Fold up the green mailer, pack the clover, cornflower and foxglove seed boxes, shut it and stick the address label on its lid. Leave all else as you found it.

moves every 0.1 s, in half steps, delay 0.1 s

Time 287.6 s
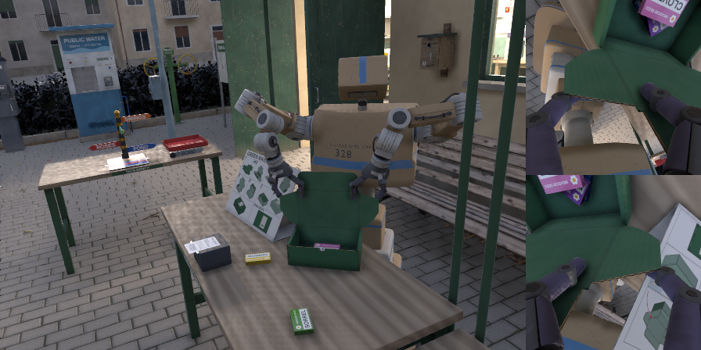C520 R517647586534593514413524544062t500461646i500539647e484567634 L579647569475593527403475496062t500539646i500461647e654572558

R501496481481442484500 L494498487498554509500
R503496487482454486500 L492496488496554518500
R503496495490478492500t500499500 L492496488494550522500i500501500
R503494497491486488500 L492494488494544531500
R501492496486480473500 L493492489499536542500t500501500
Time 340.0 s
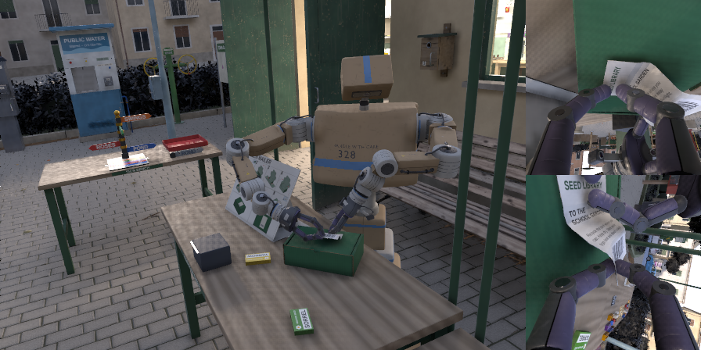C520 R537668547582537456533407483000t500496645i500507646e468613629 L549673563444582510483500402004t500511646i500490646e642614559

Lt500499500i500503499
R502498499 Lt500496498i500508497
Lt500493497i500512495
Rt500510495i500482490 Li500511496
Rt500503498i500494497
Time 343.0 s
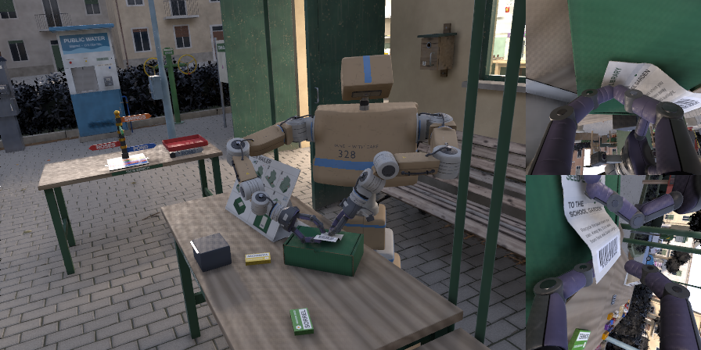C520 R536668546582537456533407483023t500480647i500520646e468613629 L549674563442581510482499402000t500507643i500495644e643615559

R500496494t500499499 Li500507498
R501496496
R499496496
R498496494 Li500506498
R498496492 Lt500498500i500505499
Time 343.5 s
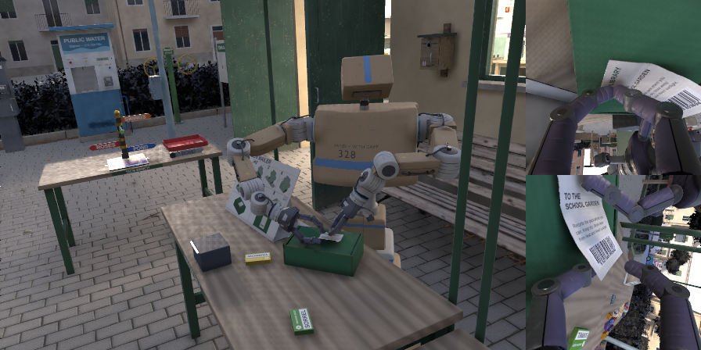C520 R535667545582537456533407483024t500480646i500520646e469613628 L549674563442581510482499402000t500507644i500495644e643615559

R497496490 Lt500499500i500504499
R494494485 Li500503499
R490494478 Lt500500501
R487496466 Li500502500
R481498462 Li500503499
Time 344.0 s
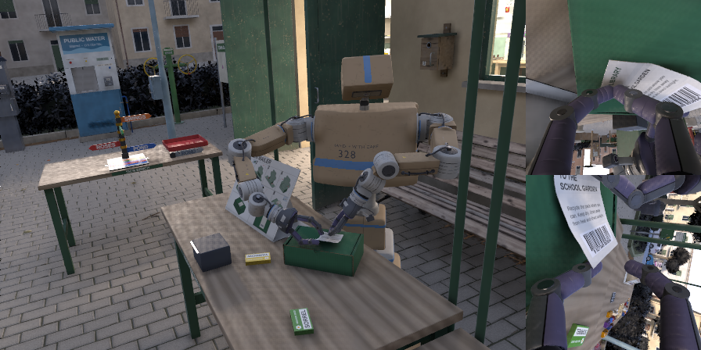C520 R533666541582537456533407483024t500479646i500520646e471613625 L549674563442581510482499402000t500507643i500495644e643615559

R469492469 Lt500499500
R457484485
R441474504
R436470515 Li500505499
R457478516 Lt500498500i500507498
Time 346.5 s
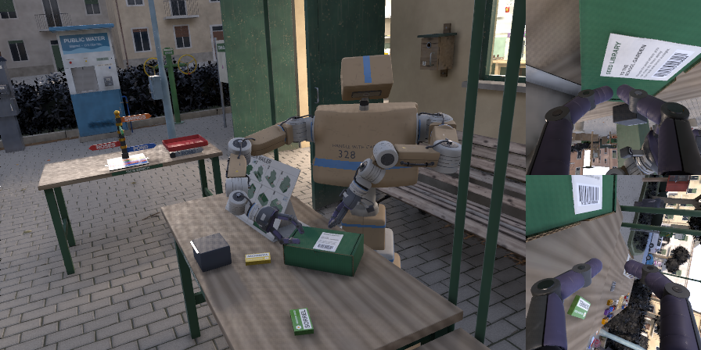C520 R518661537582537456533407483024t500479646i500520646e471611625 L549665563443582510482500402009t500514645i500489644e642609558

hold
hold
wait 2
R492484508t500487500i500513500 L490512492
R479472516t500475500i500525500 L478528481
R474464519t500466500i500534500 L476536480
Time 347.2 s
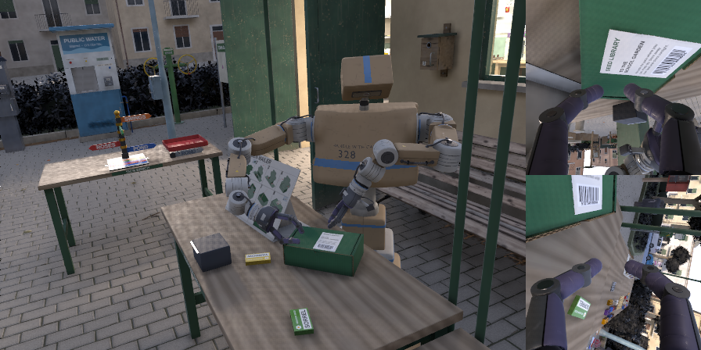C520 R517661537582537456533407483029t500477646i500522646e470611625 L548665562443582511482500402022t500520646i500481647e641609558

R476464519t500463500i500538500 L481532484
R476464519t500469500i500532500 L491532490
R476466517t500482500i500521499 L499528498
R476466519 L502518501
R474466519t500498500 L504508501
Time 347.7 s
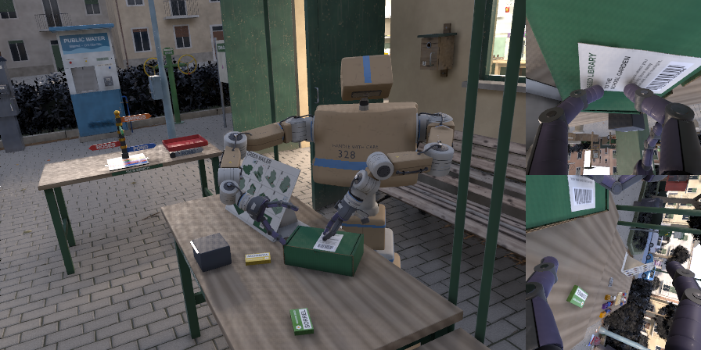C520 R510653541582537456533407483123t500429647i500569647e467605631 L543674558444582511481500402022t500520646i500482646e637612560

R474470519 L504496501t500499500
R473472522 L501482498
R475470523 L493478483i500498501
R474470526 L488482470i500499500
R474472526 L486496464i500501500
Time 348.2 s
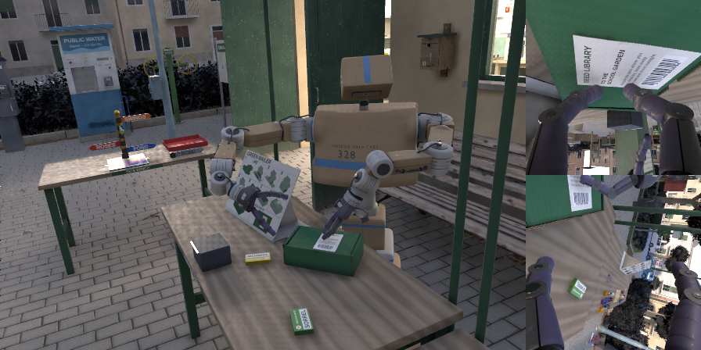C520 R502645546582537456533407482126t500425646i500574646e464601636 L543672557443582511482500402022t500519646i500481647e635611561

R475472523 L484504465i500501500
R486482516 L492516479
R498490507 L500522494
L504518501
L506506500
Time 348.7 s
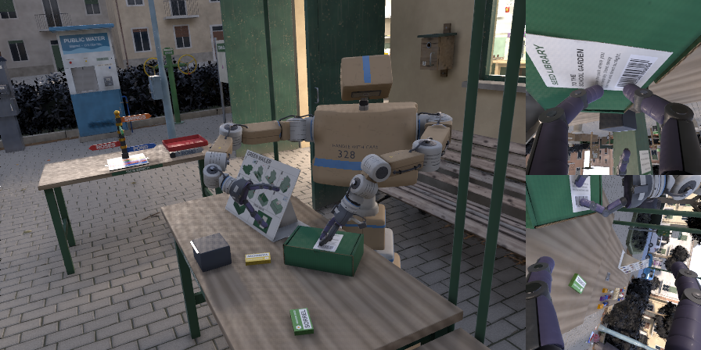C520 R496640551582537456533407483126t500425646i500574646e462599640 L539674550443582511481500402021t500519646i500482646e629609564

L504494501i500499501
L508480498t500501500
L521478494i500499501
L540486487
L545496484
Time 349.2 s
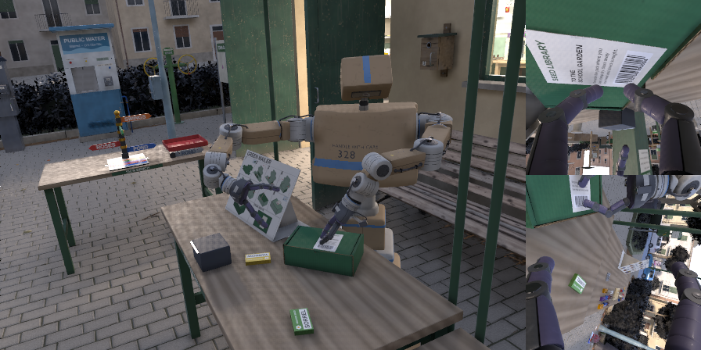C520 R496640550582537456533407483126t500425646i500574646e462599640 L541672549444582511482500402022t500520646i500481647e631608563

L541502485
L525516493
L510524499
L503518503
L505508503
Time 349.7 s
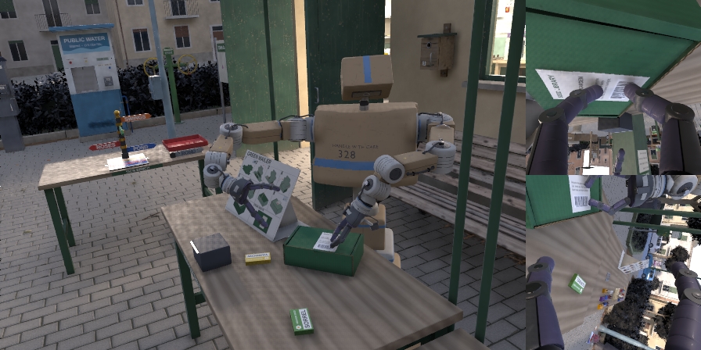C520 R497640551582537456533407483126t500425646i500574646e462599640 L548674546443582511482500402023t500520646i500481646e638610560

L504494501
L505480503
L512478520
L520484536
L524496543
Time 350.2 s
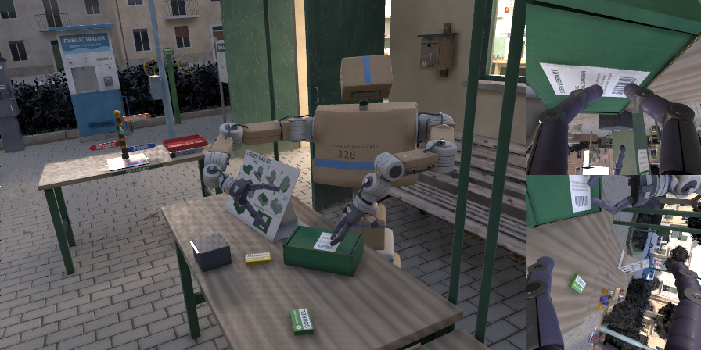C520 R497640550582537456533407483126t500425646i500574646e462599640 L548672546443582511482500402023t500520646i500481647e639610559

L519504540
L511516526
L505522509
L503516503
L504510501
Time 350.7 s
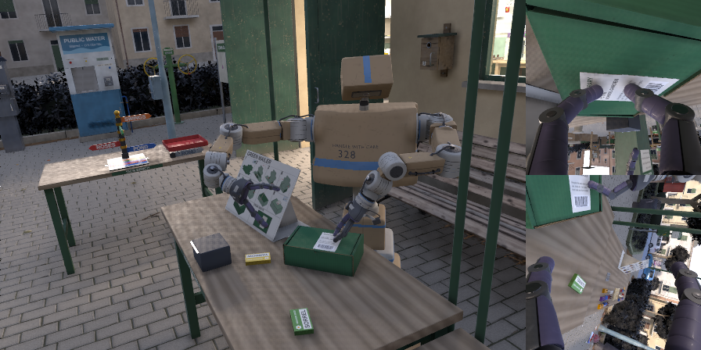C520 R497640551582537456533407483126t500425646i500574646e462599640 L552674554443582510482500402022t500520646i500481646e645613558

L504494499i500499501
L506480498
L504478501
hold
hold
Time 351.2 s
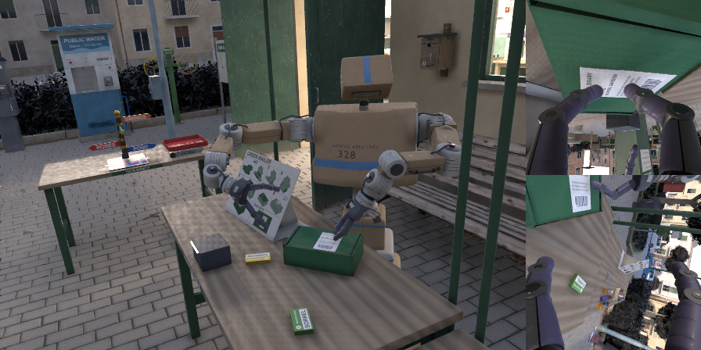C520 R497640550582537456533407483126t500425646i500574646e462599640 L552672554443582511482500402023t500520646i500481647e645612557

hold
L506468498t500506500i500494500
L514440492t500518500i500482500
L532430479t500528500i500471500
L547436468t500534500i500464500
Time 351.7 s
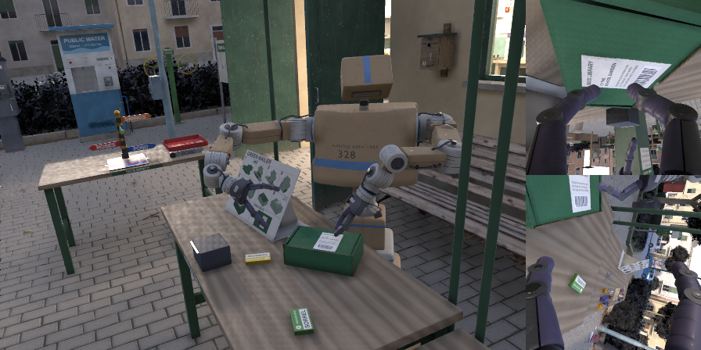C520 R497640551582537456533407483126t500425646i500574646e462599640 L553666553443582510482500402035t500527646i500475647e646609557

L558440461t500537500i500461499
L557442460t500527499i500474499
L557442460t500514499i500484498e536454494
L553446465t500505499i500494499
L535464478
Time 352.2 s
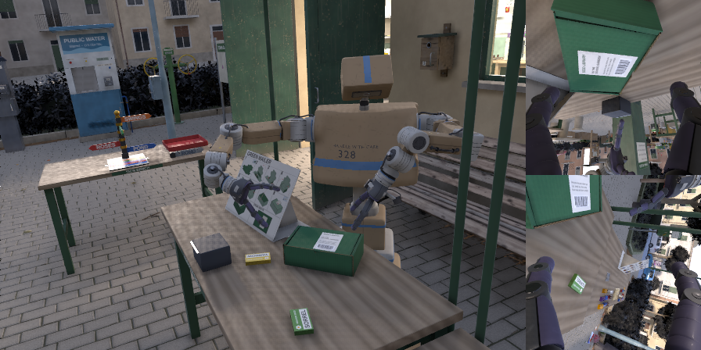C520 R497640551582537456533407483126t500425646i500574646e462599640 L566650543443582510482500402126t500573646i500429647e657599555

hold
hold
Lt500499500
hold
hold
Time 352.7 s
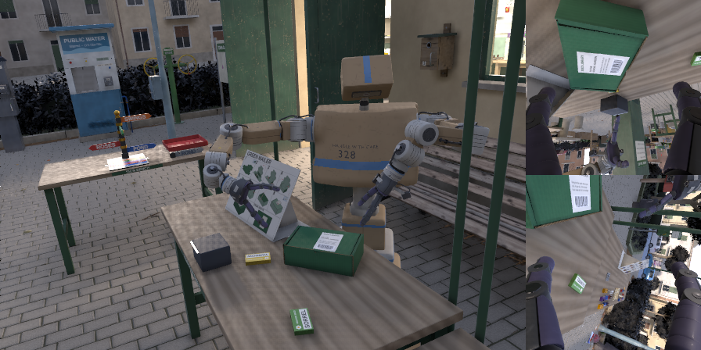C520 R496640551582537456533407483126t500425646i500574646e462599640 L571646540443582510482500402126t500575646i500426646e659595555

hold
L505498503
hold
hold
hold
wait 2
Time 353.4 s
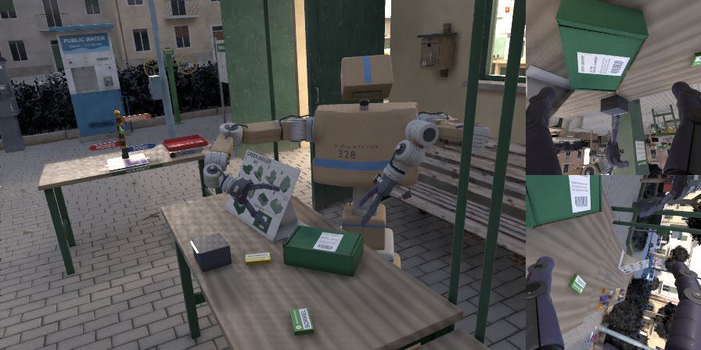C520 R497640551582537456533407483126t500425646i500574646e462599640 L571646540444582510482500402126t500574646i500426646e660595555

hold
hold
hold
hold
hold
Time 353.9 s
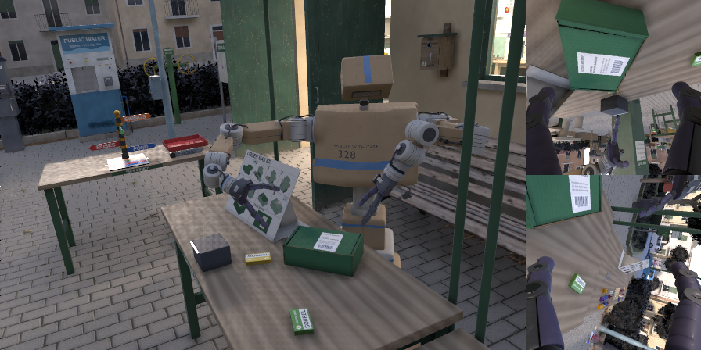C520 R497640551582537456533407483126t500425646i500574646e462599640 L571646540444582510482500402126t500574646i500426646e660595555

done
